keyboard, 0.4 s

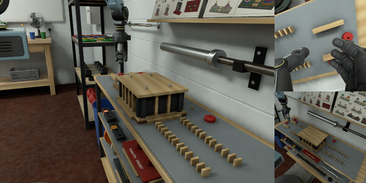R -105 234 1303, 0 100 0, 0 0 100, 54, tips 0 -40 176, 30 37 178, 0 37 178, -30 37 178. Camera 389, 0 33 94, 100 -1 0

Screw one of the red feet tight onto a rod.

> a7 f42 w67 q35
